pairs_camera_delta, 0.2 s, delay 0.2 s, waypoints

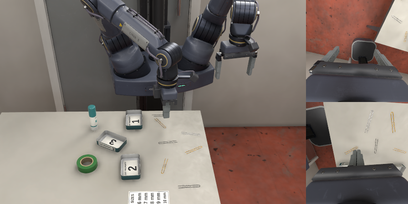R 45 41 1181, -1 82 57, 15 56 -81, 1. L 286 -102 1216, 0 81 59, -98 12 -18, 110. Camera 785, 0 -81 -58

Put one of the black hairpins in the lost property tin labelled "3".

R: position x=-93 y=+28 z=-46 rotation rx=-1.8 ry=+18.0 rz=+13.4 grip=-1 | L: position x=+0 y=+0 z=+0 rotation rx=-0.1 ry=+0.0 rz=+0.0
